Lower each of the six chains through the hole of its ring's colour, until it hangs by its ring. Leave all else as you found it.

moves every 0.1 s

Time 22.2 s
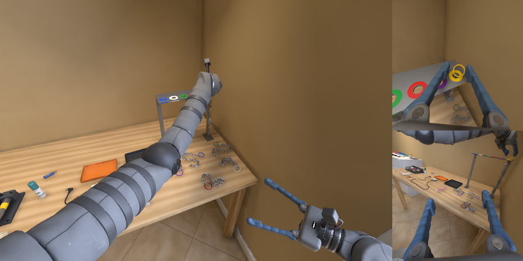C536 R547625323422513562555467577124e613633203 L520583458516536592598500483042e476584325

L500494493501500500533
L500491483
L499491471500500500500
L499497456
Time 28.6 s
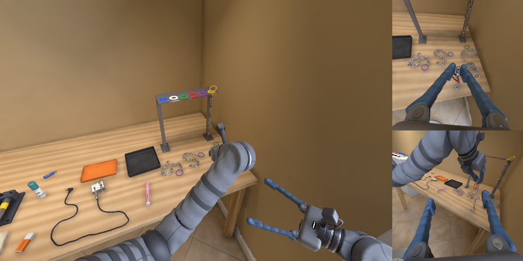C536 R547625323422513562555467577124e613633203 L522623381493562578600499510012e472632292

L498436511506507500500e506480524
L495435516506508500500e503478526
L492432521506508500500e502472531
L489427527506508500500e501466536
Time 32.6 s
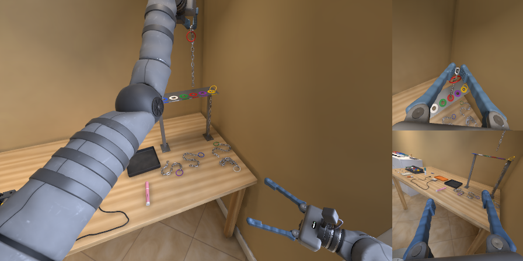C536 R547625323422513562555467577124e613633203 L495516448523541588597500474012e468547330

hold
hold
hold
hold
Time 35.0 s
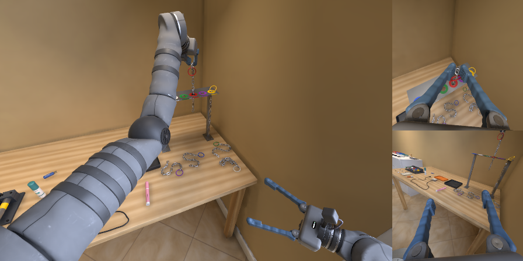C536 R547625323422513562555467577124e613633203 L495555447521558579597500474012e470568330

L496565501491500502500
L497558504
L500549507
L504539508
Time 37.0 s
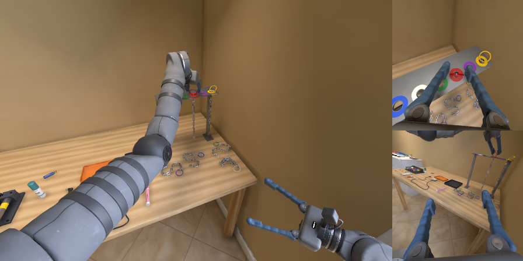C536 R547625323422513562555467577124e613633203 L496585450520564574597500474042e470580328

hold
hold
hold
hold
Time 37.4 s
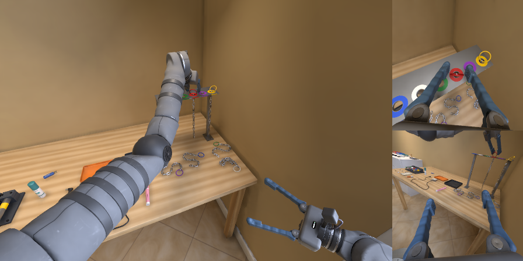C536 R547625323422513562555467577124e613633203 L496585450520564574597500474042e470580328

hold
hold
hold
hold
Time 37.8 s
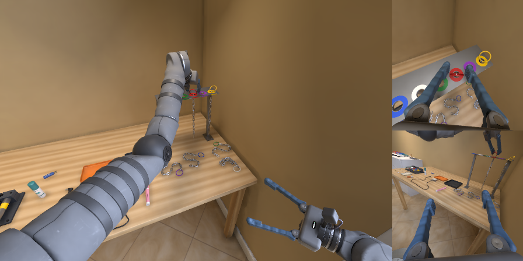C536 R547625323422513562555467577124e613633203 L496585450520564574597500474042e470580328

hold
hold
hold
hold
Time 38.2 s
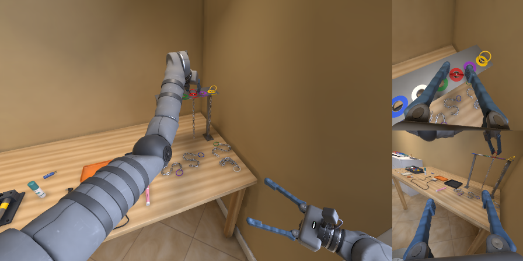C536 R547625323422513562555467577124e613633203 L496585450520564574597500474042e470580328

hold
hold
hold
hold
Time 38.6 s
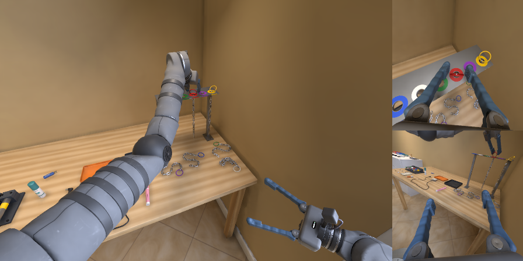C536 R547625323422513562555467577124e613633203 L496585450520564574597500474042e470580328

hold
hold
hold
hold
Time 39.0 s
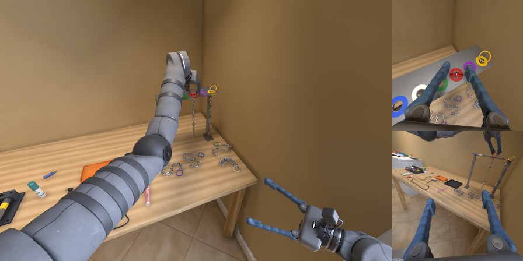C536 R547625323422513562555467577124e613633203 L496585450520564574597500474042e470580328

hold
L500497498
L499494494500500500533
L499490484
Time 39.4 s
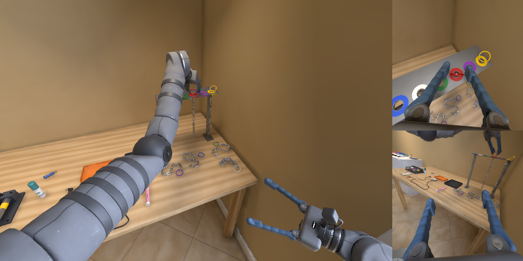C536 R547625323422513562555467577124e613633203 L496584450520564574597500474042e470581328

L498489474
L497492461500499500500e500536489
L495500451500498500500e498545485
L493516447499495501500e498554478
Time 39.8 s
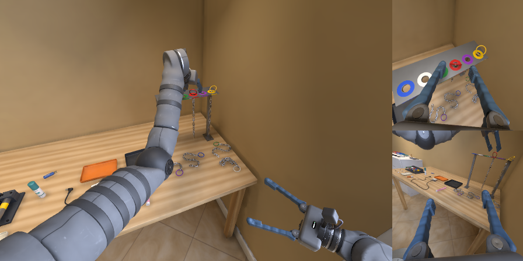C536 R547625323422512561555467577124e613633203 L495581438519564575597500476074e471591325

L491532449499492500500e500557472
L489550457499487500500e503558466
L487563465499484500500
L486571470499482500500e501554458
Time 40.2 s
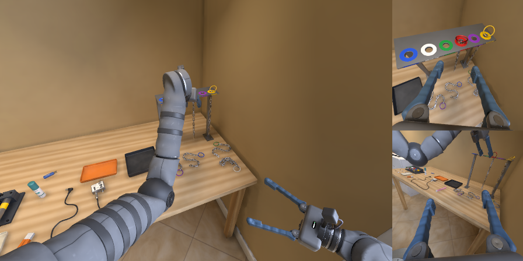C536 R547625323422512561555467577124e613633203 L491595423510564577599500488075e472611314

L485574472499482500500e492551459
L485575473499484500500e489547458
L485575473499487501500e491543456
L486575473500492501500e492540453
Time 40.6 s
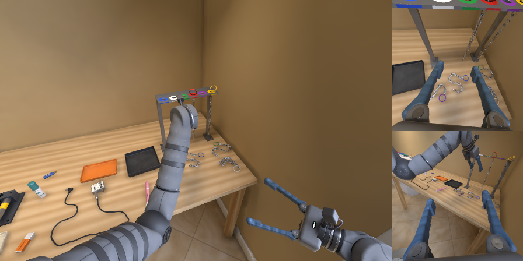C536 R547625323422512562555467577124e613633203 L486620413495564576600500507075e469628299

L487574473500495501500e490537451
L487574473
L488572473
L488567475
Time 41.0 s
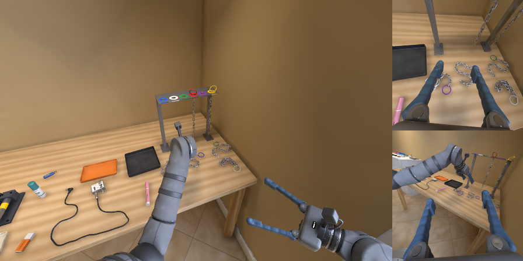C536 R547625323422512562555467577124e613633203 L482645404491564576599500511075e465640283

L490560478
L492545483
L495531488
L497516494
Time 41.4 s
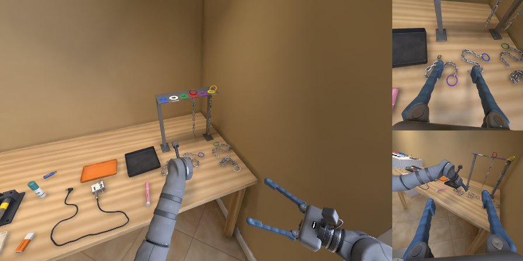C536 R547625323422512562555467577124e613633203 L479662398491564576599500511075e462645272

hold
hold
hold
L500502502500501499465
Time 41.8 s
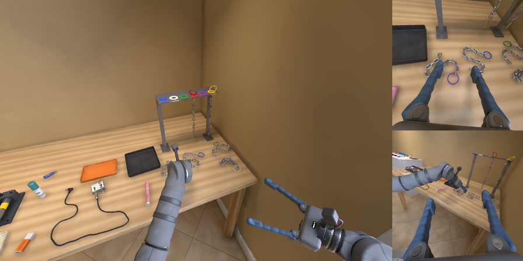C536 R547625323422513562555467577124e613633203 L478664397491564576599500511075e461646271

L500504504
L499508506500502500500
L499510508500503500500
L498512510500504500500
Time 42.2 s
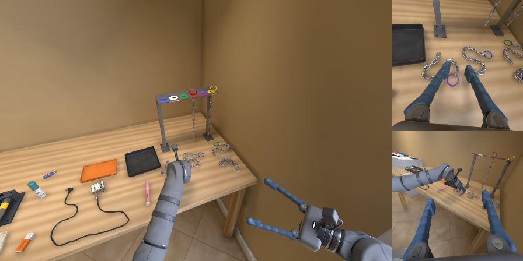C536 R547625323422513562555467577124e613633203 L478667399493564576600500509040e460646272

L498511511500504500500
L499512510500504500500
L500512509500504500500
L499516506
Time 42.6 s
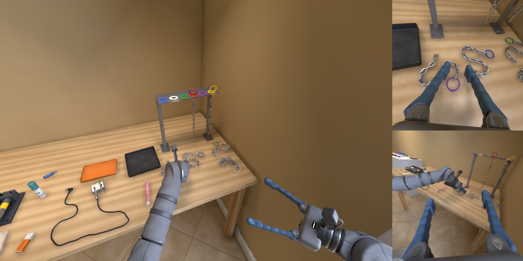C536 R547625323422513562555467577124e613633203 L478671403497564577600500504040e458645274

L499517504
L500517501
L500513500
L501508500
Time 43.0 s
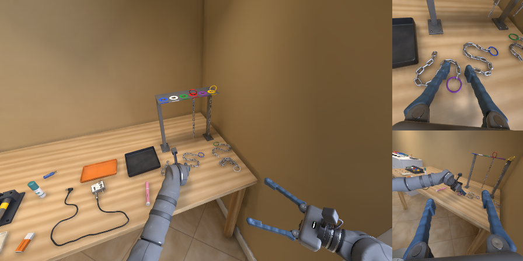C536 R547625323422513562555467577124e613633203 L478676403497564577600500504040e457646274

L500504500
hold
L500504500499500500490
L500504500499500500490
L500504500499500500490
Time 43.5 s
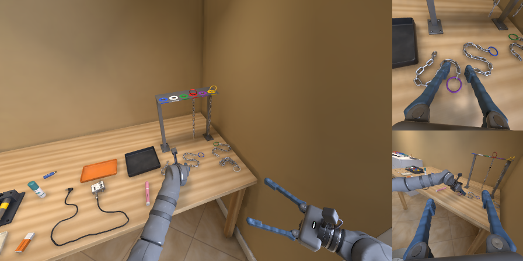C536 R547625323422512562555467577124e613633203 L478676404497564577600500503039e457646274

hold
L500504500500500500470
hold
hold
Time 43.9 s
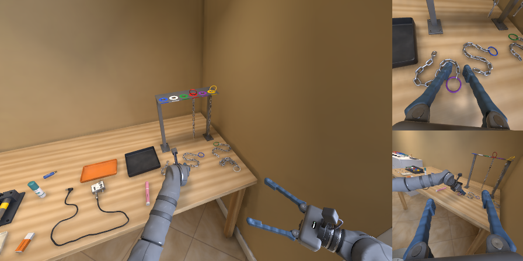C536 R547625323422512562555467577124e613633203 L478676404497564577600500504029e457646274

hold
hold
L499503500
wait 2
L498497500
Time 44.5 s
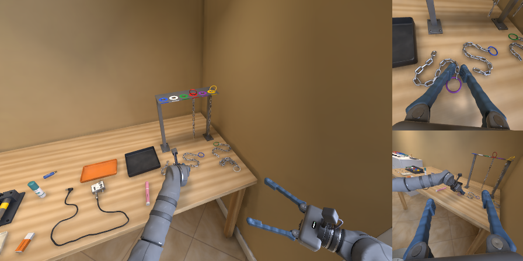C536 R547625323422512562555467577124e613633203 L478677403497564577600500504012e457646274

L497489500
L492471501
L488452503
L481436504
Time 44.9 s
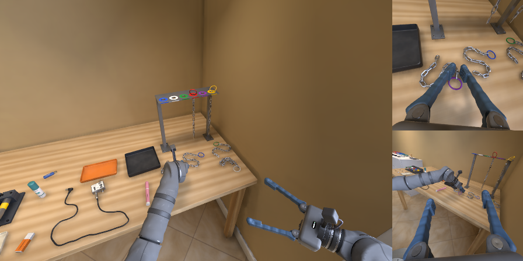C536 R547625323422512562555467577124e613633203 L476669404497564577600500504012e456645275

L476426505
L473420505500501500500e479488533
L474418505e477485537
L479417505502503500500e477482538
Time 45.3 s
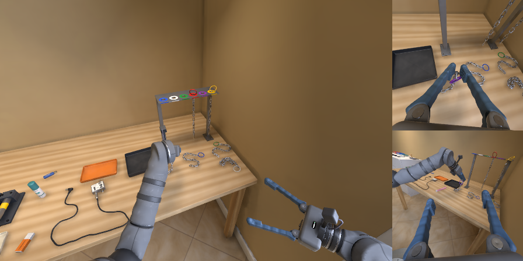C536 R547625323422512562555467577124e613633203 L467643405498564577600500503012e450642284

L485419504504504499500e480480537
L492425503506505499500
L496430502507506499500
L500435501507506499500
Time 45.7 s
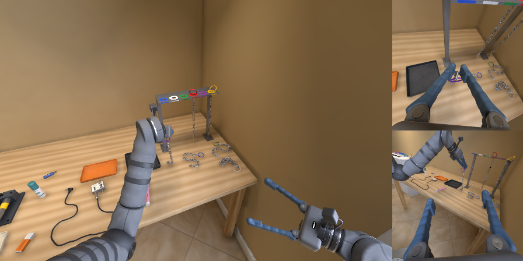C536 R547625323422513562555467577124e613633203 L464617406503559580600499497012e444636296

L500435501507506499500
L501431501507506499500
L501426501507507499500e486469534
L502422502507507499500e487463537
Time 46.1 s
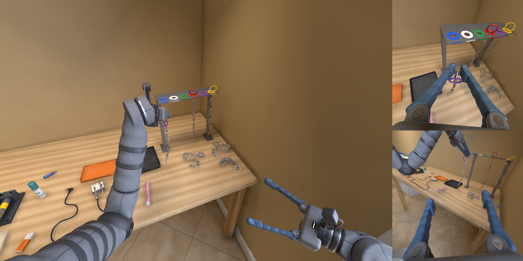C536 R547625323422513562555467577124e613633203 L464598406508553584600499491012e440628306

L504421504507507499500e489458538
L508420508507507499500e503455537
L512420512508507499500e517453535
L516419517508507499500e525450533
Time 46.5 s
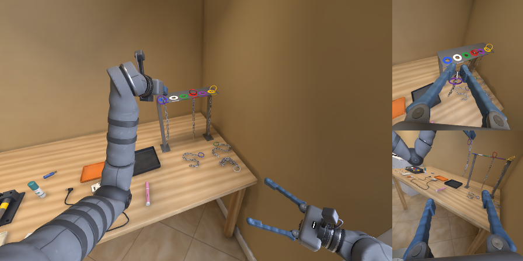C536 R547625323422513562555467577124e613633203 L466567409517545588598499482012e440613319

L520419520508507499500e537446529
L524419525508506498500e539442527
L528420528507506498500e546437521
L532420533507505499500e547431516
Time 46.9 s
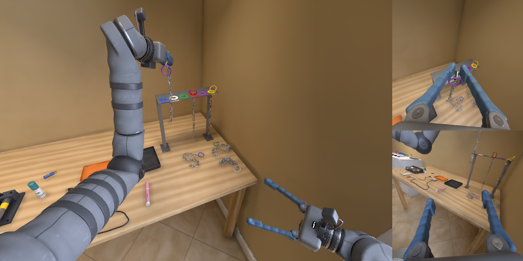C536 R547625323422513562555467577124e613633203 L474540417524538589597499474012e452593329

L535422536506504499500
L538432538505502500500
L538445540
L538465540
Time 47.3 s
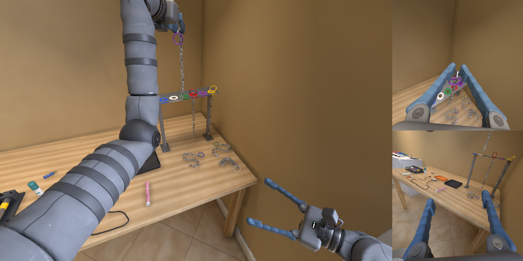C536 R547625323422513562555467577124e613633203 L486516430528534590595500470012e464567332

L538481540
L535494537
L532499534
L528503530
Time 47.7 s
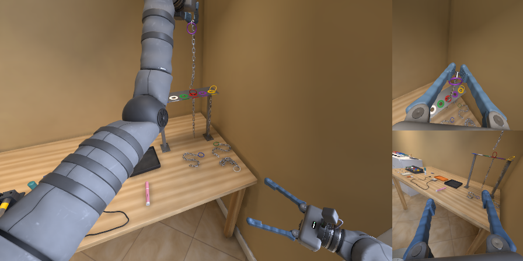C536 R547625323422513562555467577124e613633203 L498511442528534590595500470012e471552330

L524506526
L520512521
L516515517
L512515513
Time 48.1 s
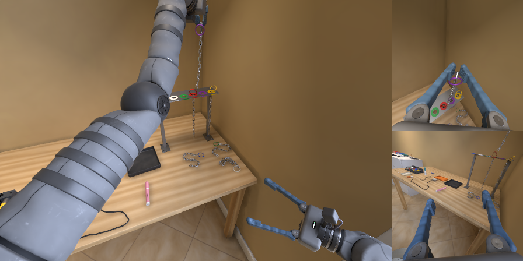C536 R547625323422513562555467577124e613633203 L505514450528533590595500470012e472545328

L507512509
L504507504
hold
hold
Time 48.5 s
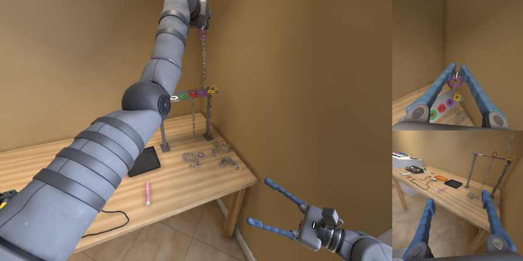C536 R547625323422513562555467577124e613633203 L507517452528533590596500470012e473545328

hold
hold
hold
hold
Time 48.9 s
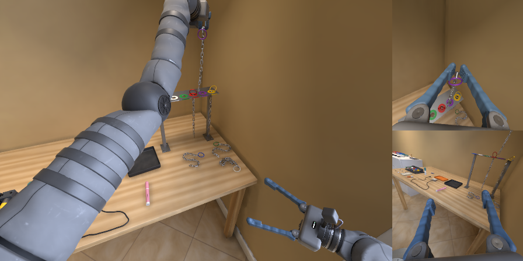C536 R547625323422513562555467577124e613633203 L507517452528533590596500470012e473545328

hold
hold
hold
hold
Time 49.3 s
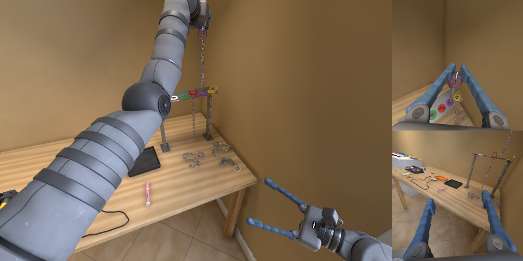C536 R547625323422513562555467577124e613633203 L507517452528533590596500470012e473545328

hold
hold
hold
hold
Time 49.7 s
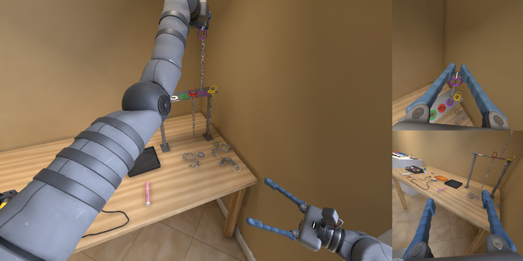C536 R547625323422513562555467577124e613633203 L507517452528533590596500471012e473545328

hold
hold
hold
L500500501
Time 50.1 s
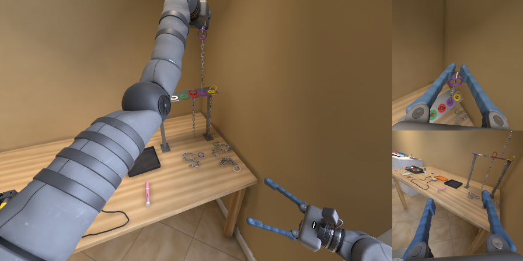C536 R547625323422513562555467577124e613633203 L507517452528533590596500471012e473545328

L500501501
L500503502
L500505502
L501507502
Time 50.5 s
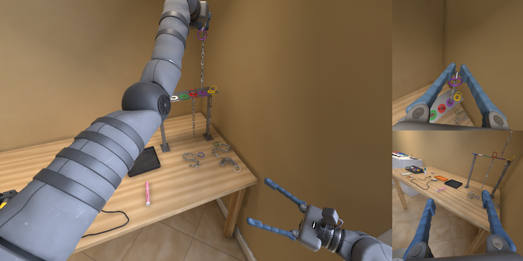C536 R547625323422513562555467577124e613633203 L507518453528533590596500470012e473545328

L501509502
L501513502
L500518501
L500522501
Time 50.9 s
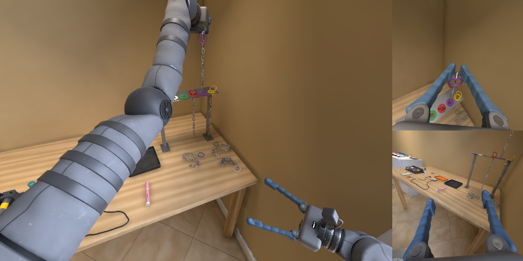C536 R547625323422513562555467577124e613633203 L507522454528533590596500471012e474549329

L500527500498500500500
L501537500495500501500
L500548499492500503500e498522502
L500559499489500504500
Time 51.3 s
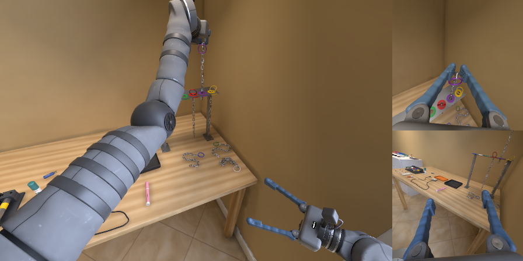C536 R547625323422513562555467577124e613633203 L508531454528536589596500470012e475557329

L499565499487500504500
L500568499486501504500
L499569499486500504500
L497566500489500503500
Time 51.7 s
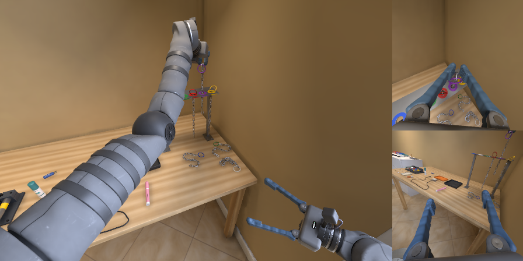C536 R547625323422513562555467577124e613633203 L507556453526551582595500470012e474564329

L496564502492500502500
L497556505
L500548507498500501500
L504537508
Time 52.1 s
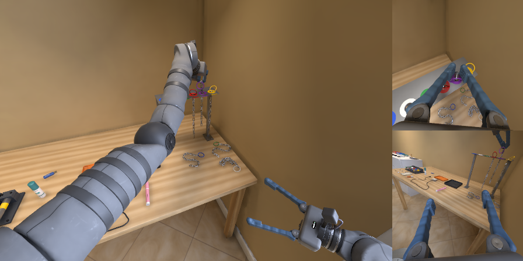C536 R547625323422513562555467577124e613633203 L506576455525557578595500470012e473571329

L507528507
L506520504
L504513501
L501508500
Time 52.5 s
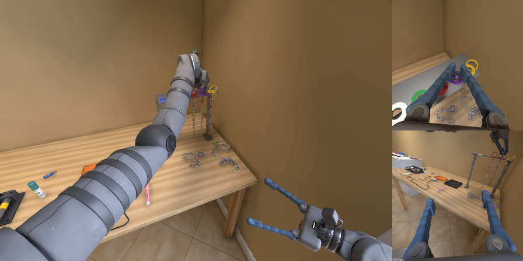C536 R547625323422513562555467577124e613633203 L508583456524558578595500470012e474572328

L500506500
hold
hold
hold
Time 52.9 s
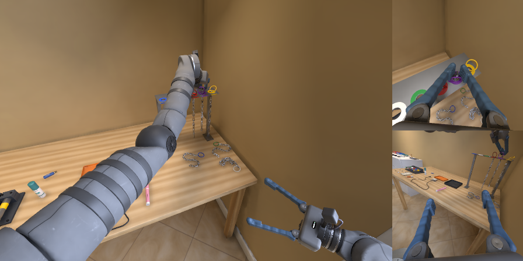C536 R547625323422512562555467577124e613633203 L508584456524557578595500470012e474572329

L500506500500500500530
hold
hold
hold
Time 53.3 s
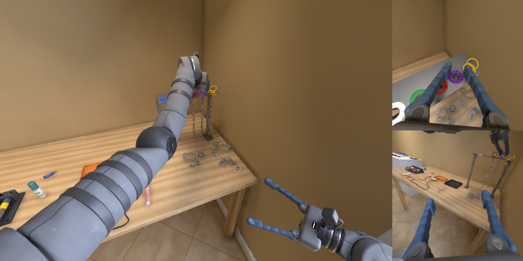C536 R547625323422513562555467577124e613633203 L508585456524558578595500470042e474573328

hold
L500499500
hold
hold
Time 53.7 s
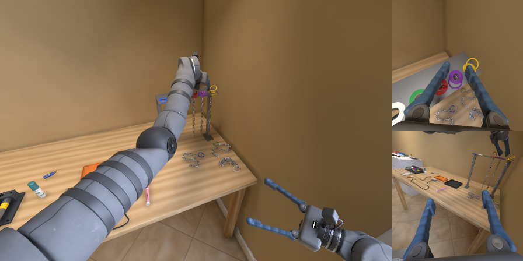C536 R547625323422513562555467577124e613633203 L508585456524557578595500470042e474574328

hold
hold
hold
hold
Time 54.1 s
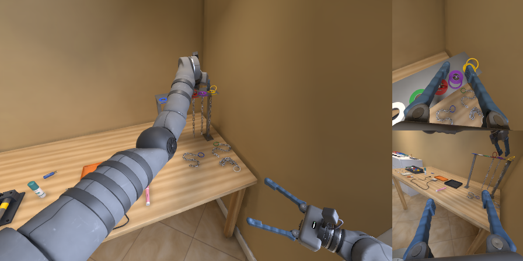C536 R547625323422513562555467577124e613633203 L508585456524557578595500470042e474574328

hold
hold
hold
hold
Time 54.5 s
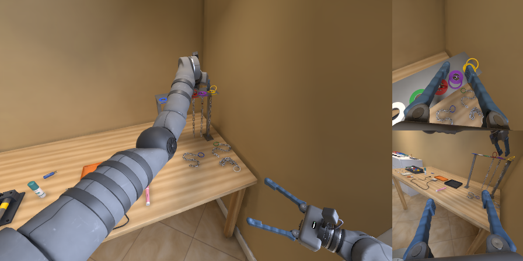C536 R547625323422513562555467577124e613633203 L508585456524557578595500470042e474574328

hold
hold
hold
hold
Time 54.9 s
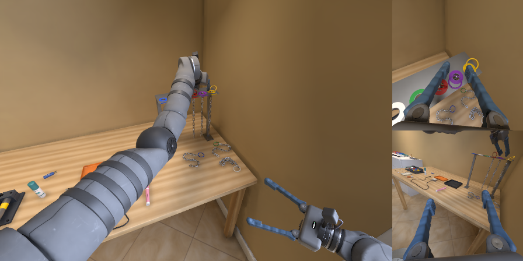C536 R547625323422513562555467577124e613633203 L508585456524557578595500470042e474574328

hold
hold
hold
hold
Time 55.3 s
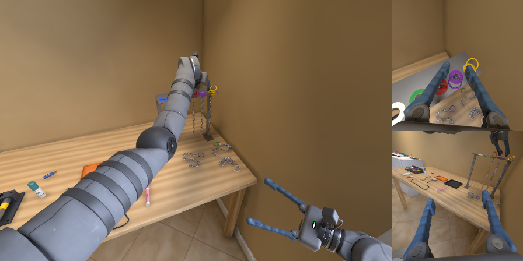C536 R547625323422513562555467577124e613633203 L508585456524557578595500470042e474574328

hold
hold
L500497498
L499494494500500500533e498507499
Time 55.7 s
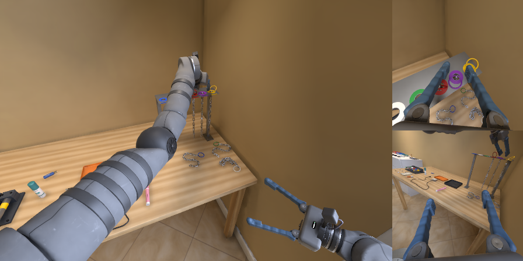C536 R547625323422513562555467577124e613633203 L508585456524557578595500470042e474574328

L498490485
L496489474
L496491459
L495495447
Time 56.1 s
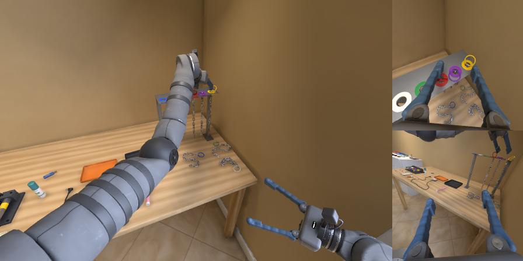C536 R547625323422512562555467577124e613633203 L507581449524557578595500470075e475583326

L494507444499497500500
L493522448499494500500
L493541461498490500500e499552473
L493557474497487500500e493548474
